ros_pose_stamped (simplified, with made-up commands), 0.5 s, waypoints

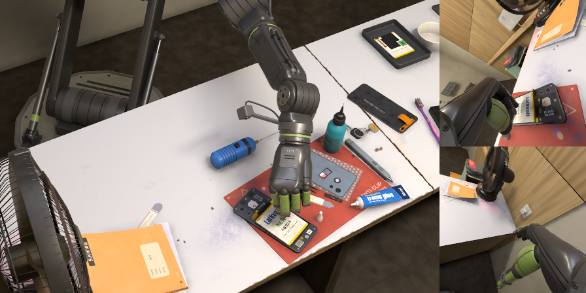R 425 28 303, 0 0 -100, 100 0 0, 96, tips 15 -12 123, 21 106 124, 4 106 125, -13 107 122, -28 104 102. L 576 648 37, 25 21 -94, -97 6 -24, 0, tips 21 -44 80, 18 -48 125, 6 -43 75, -10 -40 66, -22 -39 60. Camera 1325 641 1065, -65 -11 -76, -24 97 6
right_pose: {position: {x: 0.4252, y: 0.0283, z: 0.3029}, orientation: {x: -0.707, y: -0.707, z: 0.001, w: 0.000}}
right_gripper: {position: 0.0960}
right_thumb: {thumb_x: 0.0149, thumb_y: -0.0120, thumb_z: 0.1231}
right_index: {index_x: 0.0211, index_y: 0.1056, index_z: 0.1242}
right_middle: {middle_x: 0.0039, middle_y: 0.1063, middle_z: 0.1253}
right_ring: {ring_x: -0.0126, ring_y: 0.1067, ring_z: 0.1216}
right_little: {little_x: -0.0282, little_y: 0.1043, little_z: 0.1022}
left_pose: {position: {x: 0.5763, y: 0.6476, z: 0.0372}, orientation: {x: -0.687, y: 0.707, z: -0.011, w: 0.166}}
left_gripper: {position: 0.0000}
left_thumb: {thumb_x: 0.0212, thumb_y: -0.0443, thumb_z: 0.0803}
left_index: {index_x: 0.0175, index_y: -0.0483, index_z: 0.1247}
left_middle: {middle_x: 0.0058, middle_y: -0.0434, middle_z: 0.0745}
left_ring: {ring_x: -0.0102, ring_y: -0.0404, ring_z: 0.0664}
left_little: {little_x: -0.0220, little_y: -0.0386, little_z: 0.0597}

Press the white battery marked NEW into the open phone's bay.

right_pose: {position: {x: 0.4253, y: 0.0281, z: 0.3028}, orientation: {x: -0.707, y: -0.707, z: 0.002, w: 0.000}}
left_pose: {position: {x: 0.5774, y: 0.6480, z: 0.0220}, orientation: {x: -0.723, y: 0.667, z: -0.043, w: 0.175}}
left_thumb: {thumb_x: 0.0212, thumb_y: -0.0445, thumb_z: 0.0806}
left_index: {index_x: 0.0176, index_y: -0.0481, index_z: 0.1248}
left_middle: {middle_x: 0.0058, middle_y: -0.0439, middle_z: 0.0749}
left_ring: {ring_x: -0.0102, ring_y: -0.0405, ring_z: 0.0664}
left_little: {little_x: -0.0218, little_y: -0.0386, little_z: 0.0598}
